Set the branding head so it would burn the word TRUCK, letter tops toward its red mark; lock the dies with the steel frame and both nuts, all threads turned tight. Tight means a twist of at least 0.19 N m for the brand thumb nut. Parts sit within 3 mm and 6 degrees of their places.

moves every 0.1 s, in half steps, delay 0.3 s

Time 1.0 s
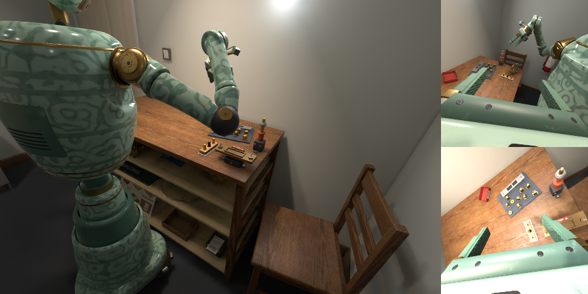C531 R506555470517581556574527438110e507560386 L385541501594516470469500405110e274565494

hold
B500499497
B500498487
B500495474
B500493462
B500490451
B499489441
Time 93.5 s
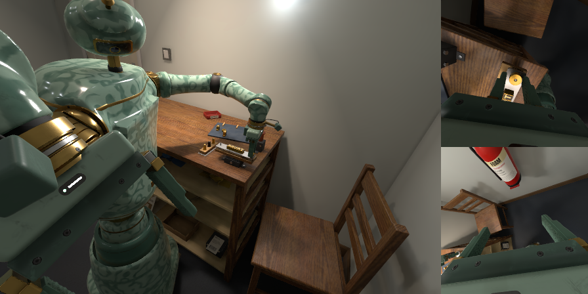C531 R487555279558581494454527416110e416566257 L542616431500600500482500402033e499558490

L498500498502378500500
L498498498500378500500
L498500500500376500500e498534498
L500500500500378500500
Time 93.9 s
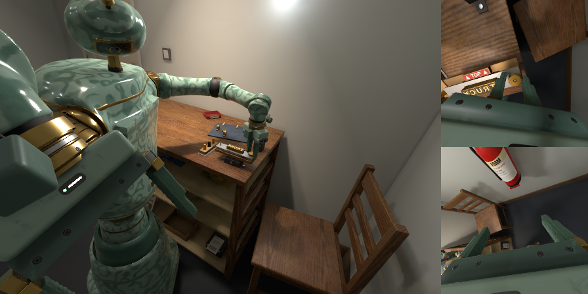C531 R487555279558581494454527416110e416566257 L542616431500600500566500425033e499562489

L500500500500378500500
L500498500502378498500
L498500498502378500500
L498500498500378500500
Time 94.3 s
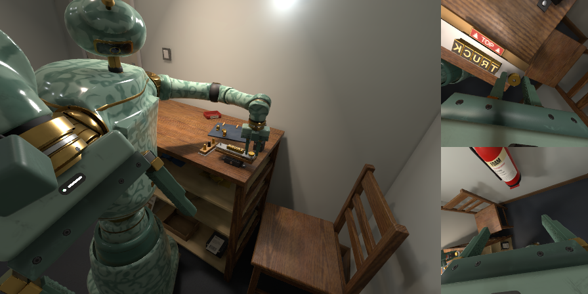C531 R487555279558581494454527416110e416566257 L542616431500600499600500504033e498569489

L500500500500386500500
L498500500500428500500
L498498500500472500500
hold
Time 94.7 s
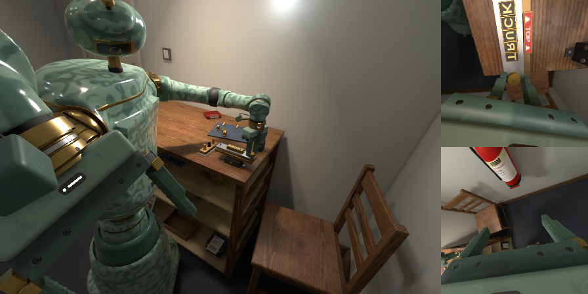C531 R487555279558581494454527416110e416566257 L542616431500600500568500574033e498573488

hold
L500500500500550500467
L500500500500598500500
L500500502500620500500
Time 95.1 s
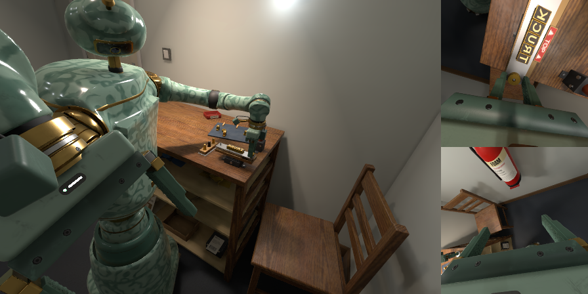C531 R487555279558581494454527416110e416566257 L541615431500600499540501592033e497575487

L500500502500622500500
L500500502500624500500
L500500502500622500500
L500500502500620500500
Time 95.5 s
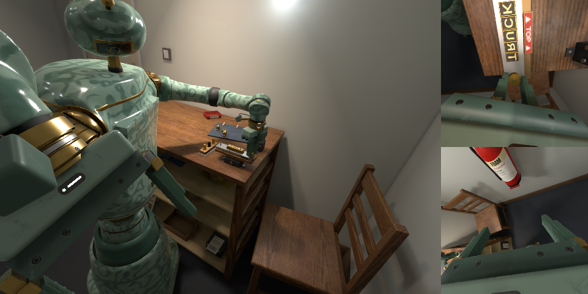C531 R487555279558581494454527416110e416566257 L541616431500600499582500557025e498571488

L500500502500622500500
L500500502500620500500
L500500502500620500500
L500498502500622500500
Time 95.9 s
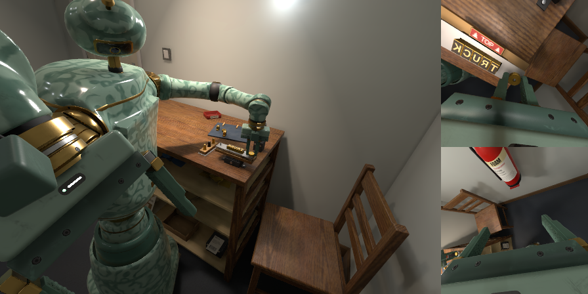C531 R487555279558581494454527416110e416566257 L541616431500600499592500460025e499564490

L501498504500620500500
L501498504500620500500
L501498504500618500500
L501498504500620500500e500486500
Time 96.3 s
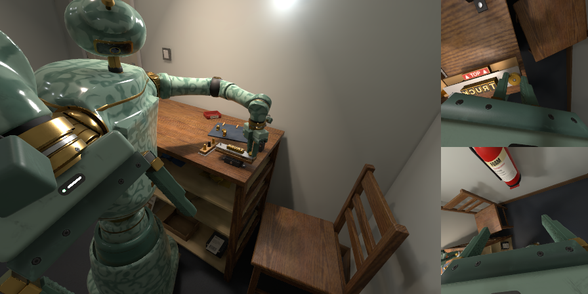C531 R487555279558581494454527416110e416566257 L541616431500600500537500407025e499560490

L501498504500620500500
L501498504500622500500
L501498504500620500500
L501498504500620500500
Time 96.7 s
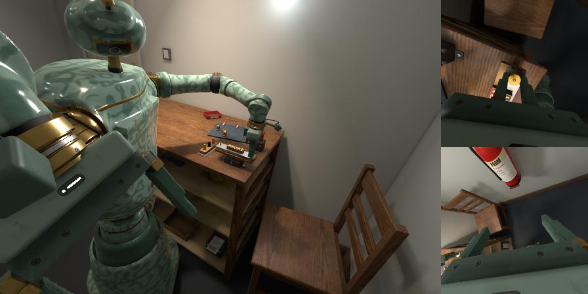C531 R487555278558581494454527416110e416566256 L541616431500600500443500418025e499555489

L501498504500620500500
L501498504500620500500
L501498506500620500500
L503498505502620500500
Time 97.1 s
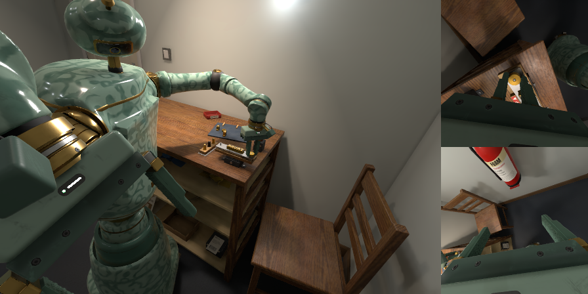C531 R487555279558581494454527416110e416566257 L541616431500600500400500492025e499551489

L503498505502620500500
L503498505502620500500
L503498505502616498500
L503498504502582498500
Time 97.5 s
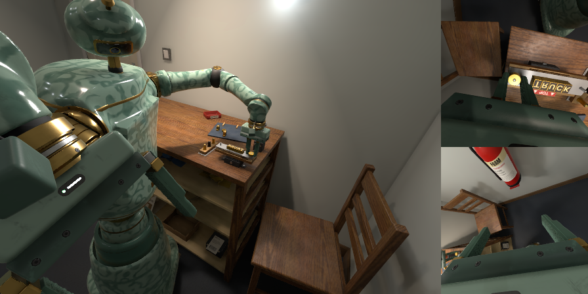C531 R487555278558581494454527416110e416566256 L541616431500600499430501572025e499547488

L503498504500536500510
L503498504500468500508
L503498504502410498500
L498498500502384500500
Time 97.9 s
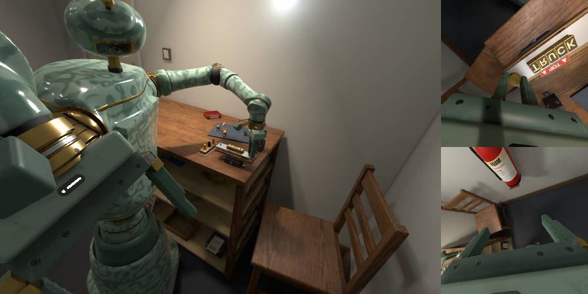C531 R487555278558581494454527416110e416566257 L541616431500600499490501599025e499545488

L498498500500376500500
L500500500500376498500
L498500500500378498500
L498500500500378500500
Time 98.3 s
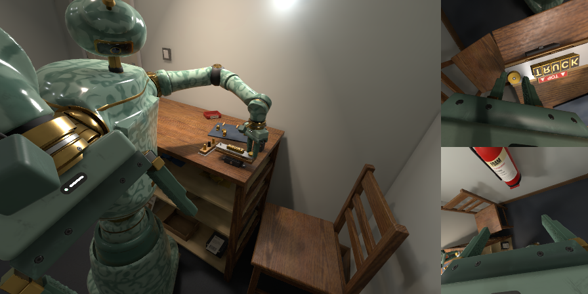C531 R487555279558581494454527416110e416566257 L541616431500600500435500576033e499547489

L498500500500376500500
L500500500500376500500
L500498500500376500500e500524502
L500500500500378500500
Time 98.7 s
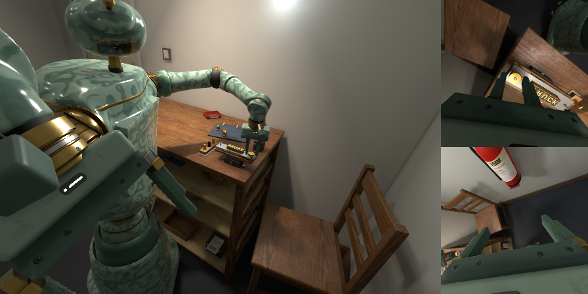C531 R487555279558581494454527416110e416566257 L541616431500600500400500497033e499551489

L498500500502378498500
L498500500502378498500
L498500500500376500500
L500498500500378500500
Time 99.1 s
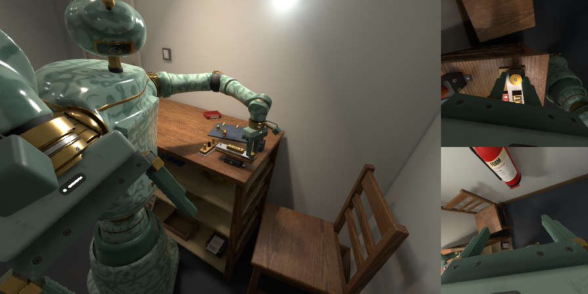C531 R487555279558581494454527416110e416566257 L542616431500600500440500420033e499555490

L500500500500376500500
L498500498500378500500
L498500500500380500500
L500500500502380500500
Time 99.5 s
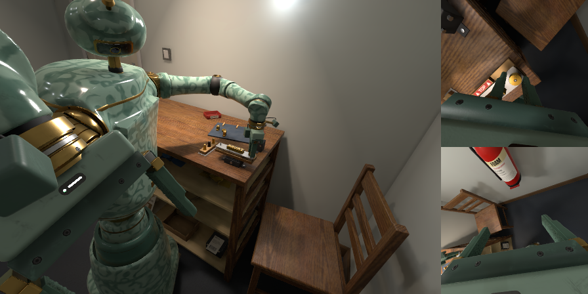C531 R487555279558581494454527416110e416566257 L542616431500600500526500404033e499560490

L500500500502378500500
L500498498502376500500
L498500500500378498500e497536495
L498500500500376498500
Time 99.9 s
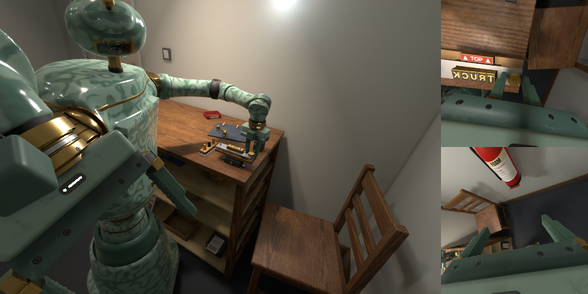C531 R487555279558581494454527416110e416566257 L542616431500600500591500460033e499565489

L498500500500378500500
L500500498500380500500
L500500498500386500500
L498498500500428500500
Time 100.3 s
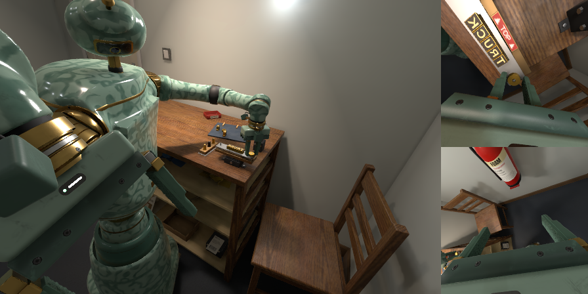C531 R487555279558581494454527416110e416566257 L541616431500600499588500547033e498571488

hold
L500500500500496500500
L500500500
hold
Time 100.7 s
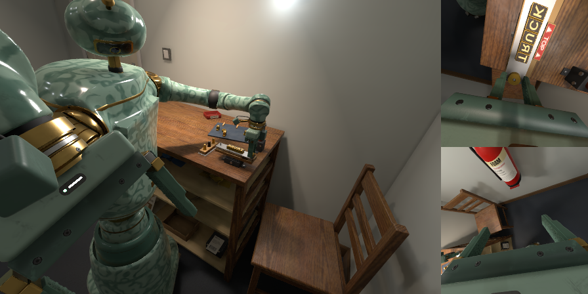C531 R487555279558581494454527416110e416566257 L542616431500600499543501590033e497575487

L498498500500508500467
L500498500500548500500
L500500500500592500500
L500500502500612500500
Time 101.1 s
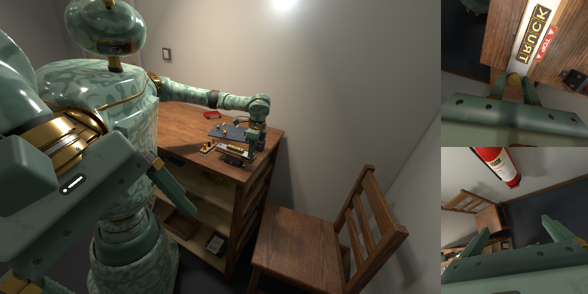C531 R487555279558581494454527416110e416566257 L542616431500600499542501591033e497575487

L500500502500618500500
L500500502500616500500
L500500502500618500500
L500500502500616500500
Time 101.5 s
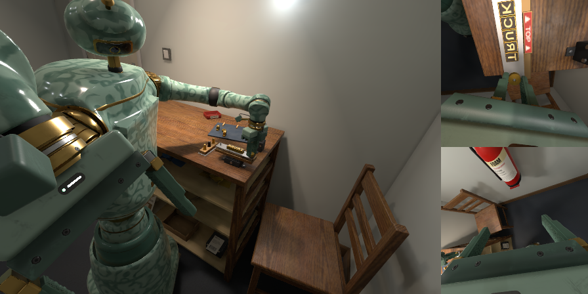C531 R487555279558581494454527416110e416566257 L541616431500600499588500548025e498570489

L500500502500618500500
L500500502502614500500
L500500502502616500500
L500500502500618500500
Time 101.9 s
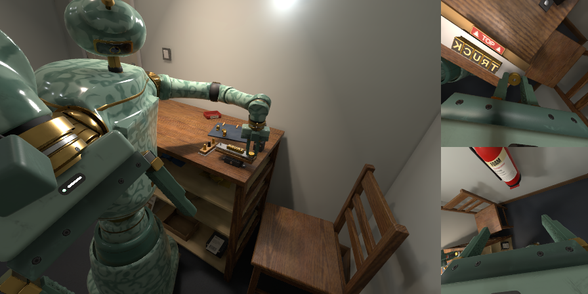C531 R487555279558581494454527416110e416566257 L541616431500600499594500465025e498564490

L501500504500618500500
L501498504500616500500
L501498504500614500500
L501498504500616500500
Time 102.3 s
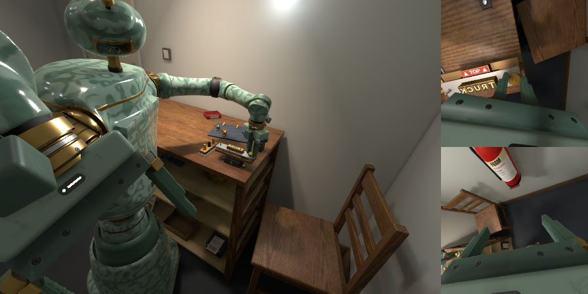C531 R487555279558581494454527416110e416566257 L541616431500600500534500406025e499559490

L501498504500616500500
L501498504500618500500
L501498504500610500500
L501498504500578500500
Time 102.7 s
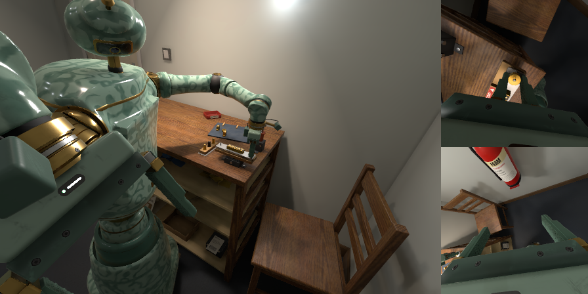C531 R487555278558581494454527416110e416566257 L541616431500600500453500412025e499554489

L501498504502540500500
L501498504502520500500
L501498504500516500500
L501498504500516500500
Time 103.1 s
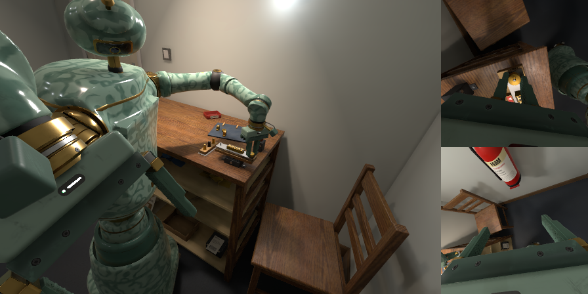C531 R487555278558581494454527416110e416566257 L541616431500600500408500460025e499552489

L501498506500518500500
L501498506502530500500
L501498506502542500500
L501498504502550500500
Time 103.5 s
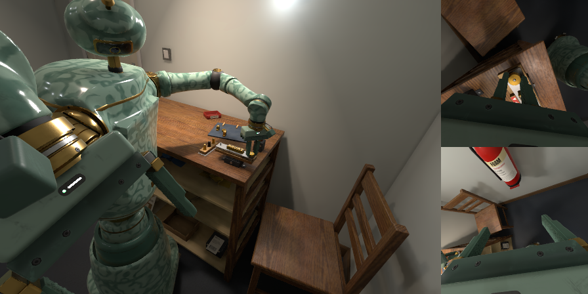C531 R487555279558581494454527416110e416566257 L541616431500600499404500472025e499551489

L501498504500550500500
L500500500500494500500
hold
hold
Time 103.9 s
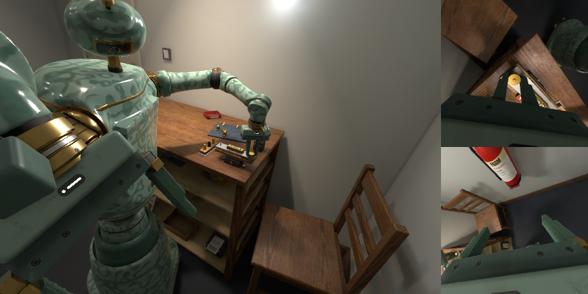C531 R487555279558581494454527416110e416566257 L541616431500600500400500503026e499550489

hold
hold
L500500500500510500500
L500500500500520500500
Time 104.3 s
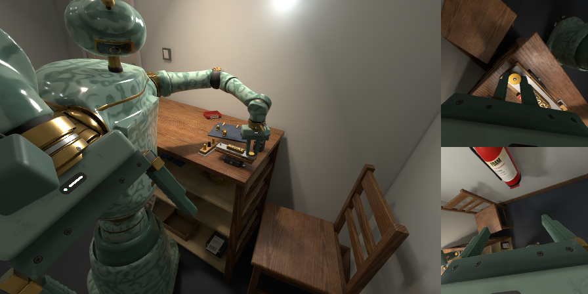C531 R487555279558581494454527416110e416566257 L541616431500600500400500496025e499550489

L500500498500516500500
hold
hold
hold
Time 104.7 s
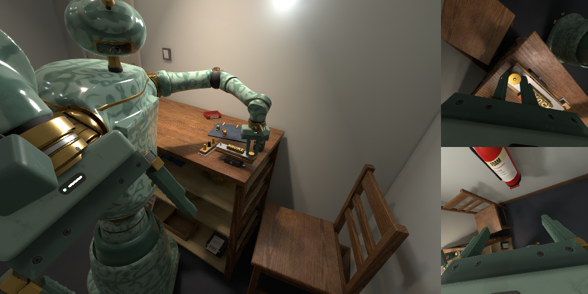C531 R487555279558581494454527416110e416566257 L541616431500600500400500505025e499550489

L500500498500522500500
L500500498498542500500
L500500498498552500500
L498500498500552500500
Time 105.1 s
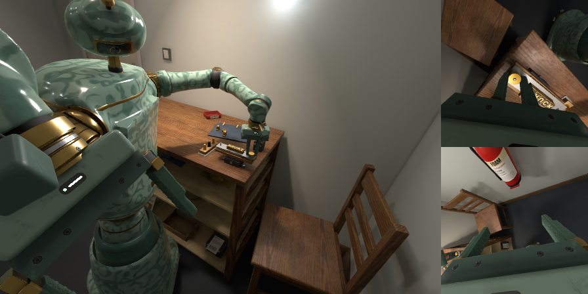C531 R487555279558581494454527416110e416566257 L541616431500600500401500511025e499549489

L498500498500552500500
L498500498500552500500
L498500498500552500500
L498500498500552502500
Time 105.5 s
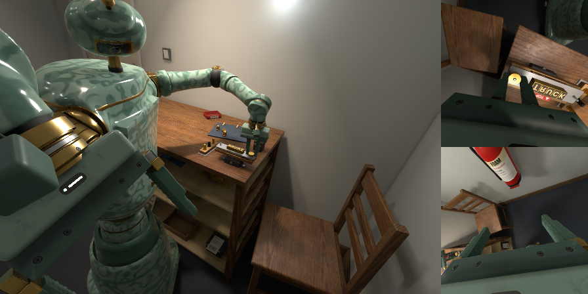C531 R487555279558581494454527416110e416566257 L541616431500600500410500543025e499548489

L498500498498550502500
L498500500498552500500
L498500500500552500500
L496500501500552500500
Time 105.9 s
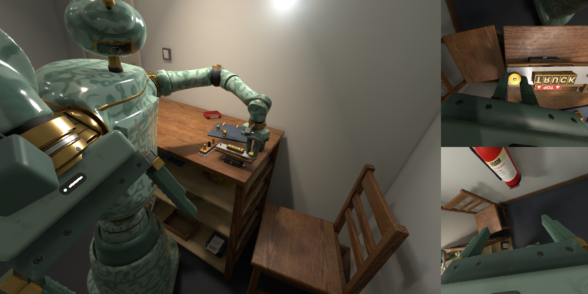C531 R487555279558581494454527416110e416566257 L542616431500600500436500577025e499547488

L496498501500552500500
L496498501500550502500
L496498501500550502500
L496498501500552502500
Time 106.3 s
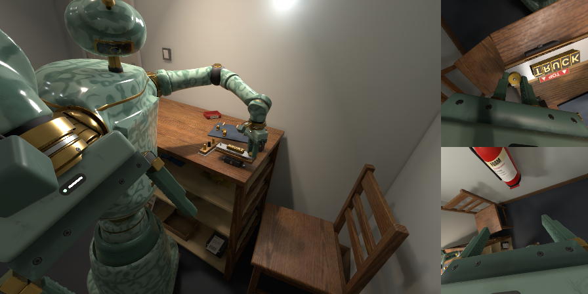C531 R488555279558581494454527416110e416566257 L542616431500600499470501595025e499545488

L496498501500552500500
L498498502500548500500
L498498502500530500500
L500500502502512500500
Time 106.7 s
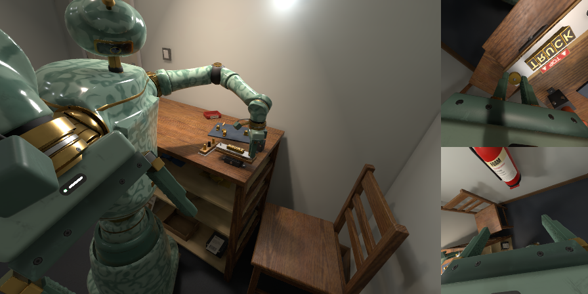C531 R487555279558581494454527416110e416566257 L541616431500600499507501600025e499544487

hold
hold
L500500502500512500500
L500500502500522500500
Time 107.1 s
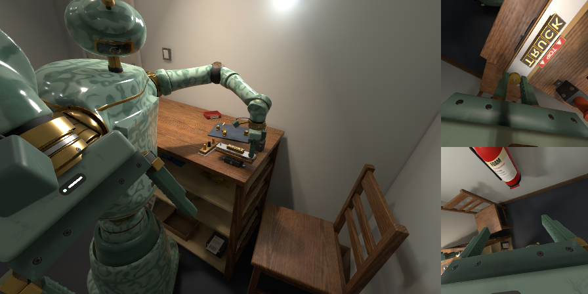C531 R487555279558581494454527416110e416566257 L541616431500600500520500598025e499544487

L500500502500518500500
hold
hold
L498498502500516500500
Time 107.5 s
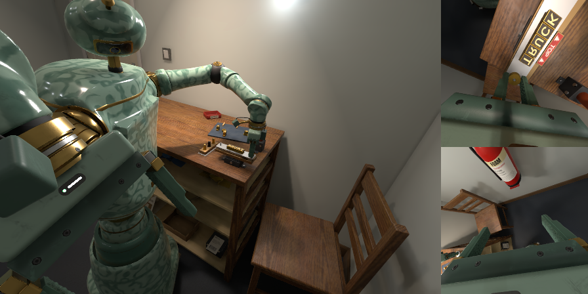C531 R487555279558581494454527416110e416566257 L541616431500600499529501596025e499544487

L498498502500528500500e499486496
L498498502500524500500
hold
hold
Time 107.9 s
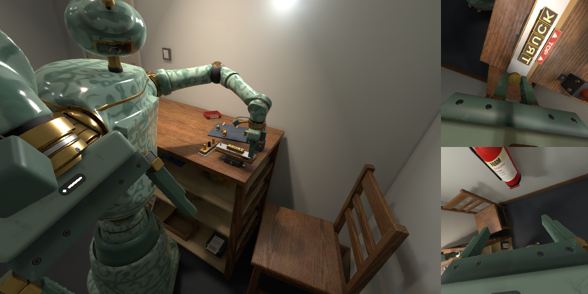C531 R488555279558581494454527416110e416566257 L541616431500600499539501592025e499543487

L500498502502502500510
hold
hold
hold
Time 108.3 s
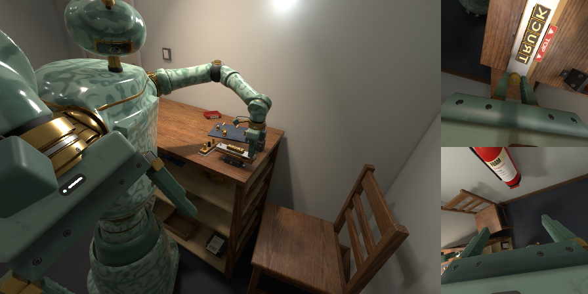C531 R487555279558581494454527416110e416566257 L541616431500600500543501590035e499542487

L500496500
L498482500
L498464502500496498500e492468502
L500450512498484490500e481460518
L501446526495470483500e469466541
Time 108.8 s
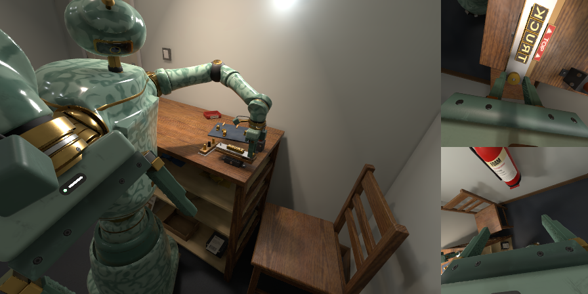C531 R488555279558581494454527416110e416566257 L541615431500600500543500590035e499541487

L501448557492456471500e449480573
L500456584490446459500e430492598
L499460596487440454500e418500600
L500460594486440452500e416510590
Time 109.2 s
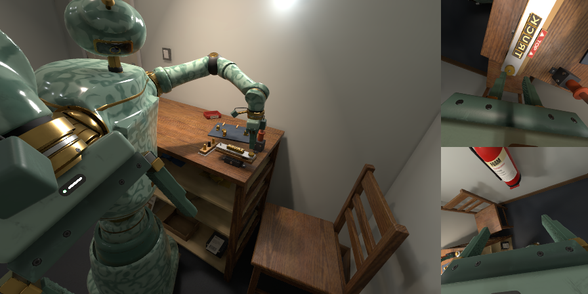C531 R487555279558581494454527416110e416566257 L542604437513599498524499597035e492534495

L502460591485440454500e418516578
L505458595483438454503e421528567
L510452600478434460500e427526553
L510454602475432468500
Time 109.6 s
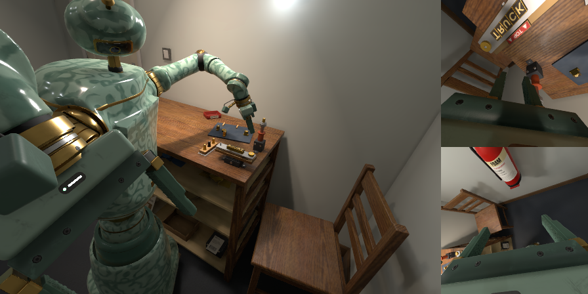C531 R487555279558581494454527416110e416566257 L542596457546589501482509598035e475536515

L491478600471432479500
L468512594467430490500
L448542588464430501500
L440558577464432511500
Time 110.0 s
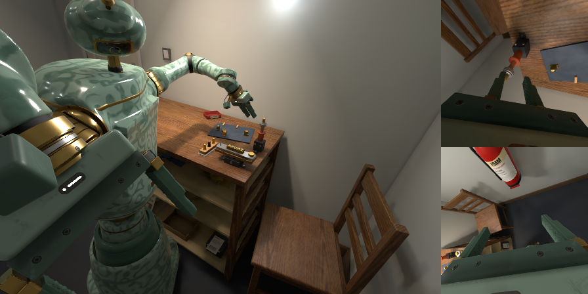C531 R487555279558581494454527416110e416566257 L543587478563577513444534575038e460542525

L440562569464436523500
L442560569463438532500
L444558568464438536500
L446556568467440537500
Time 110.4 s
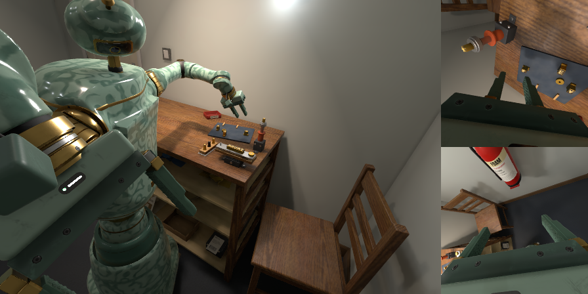C531 R487555279558581494454527416110e416566257 L532598495548585519414543528038e449550530

L445554572467440537500
L447552570470442534500
L458550555479452527500
L472546536487466517500
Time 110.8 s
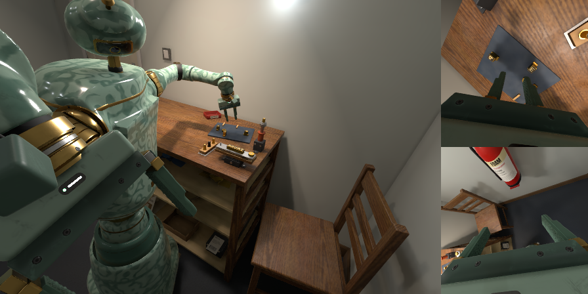C531 R487555279558581494454527416110e416566257 L520611510516598509404518477038e444553531

L487536519496480509500
L495526507499492504500
L498512500
hold
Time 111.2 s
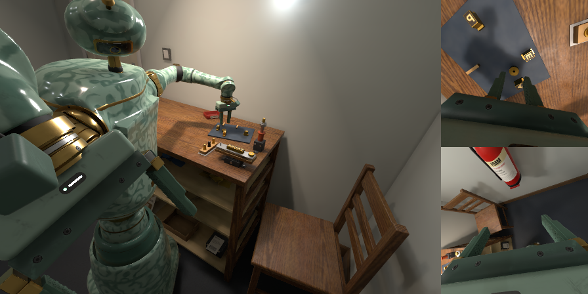C531 R487555279558581494454527416110e416566257 L514620519500600500413500451038e443555531

hold
hold
hold
L500500500
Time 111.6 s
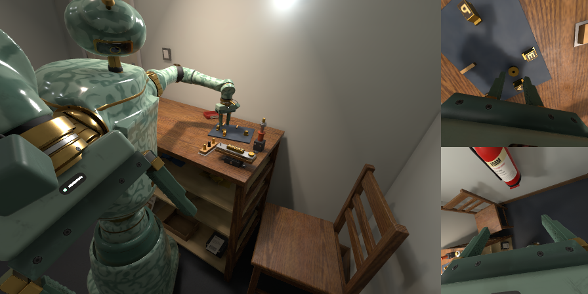C531 R487555279558581494454527416110e416566257 L514622519500600500413500451038e443555531

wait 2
L502514500
L504530499
L504534499
L502530500
L500524500
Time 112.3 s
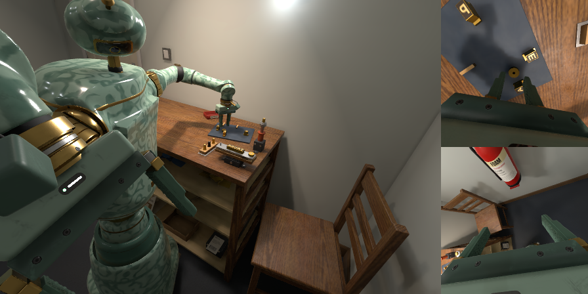C531 R487555279558581494454527416110e416566257 L514625519500600500413500451038e445555531

L498520500
L498510500
hold
hold
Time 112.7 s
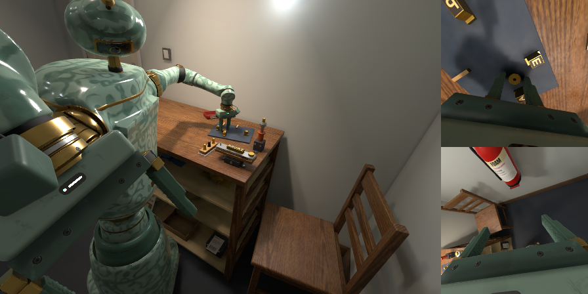C531 R487555279558581494454527416110e416566257 L515630519500600500413500451038e446556531

hold
L500500500
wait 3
L500498500500500500462
hold
hold
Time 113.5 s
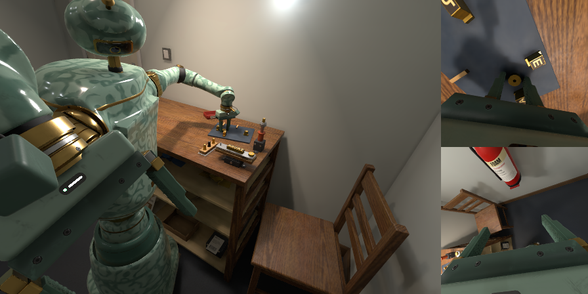C531 R487555279558581494454527416110e416566257 L515631519500600500413500451038e446556531

hold
L498490500
L498472500
L499456496502494498500
L503448493503486495500
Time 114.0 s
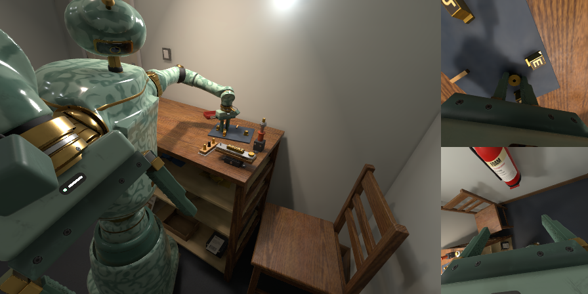C531 R487555279558581494454527416110e416566257 L515631519500600500413500451025e446556531

L505446475506472489500
L510442447510456480500
L513446420509444472500
L516452405503436465500
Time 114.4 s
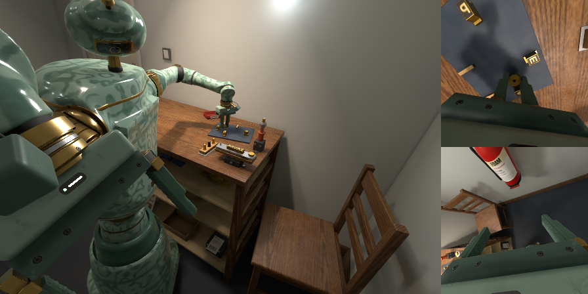C531 R487555279558581494454527416110e416566257 L515623518502600501415502447025e444555531

L521456398495432464500
Re500500498 L524454397486430468500e545472489
L516458397477426478500
L495466401471426487500
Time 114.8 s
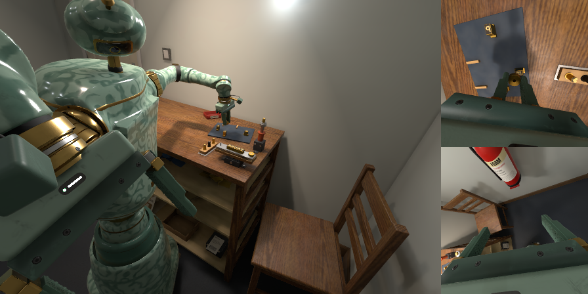C531 R487555279558581494454527416110e416566257 L518611501522597511450521416025e444554531

L472486400467426500500
L457502398468428514500
L450512394471428526500
L451516387478430533500
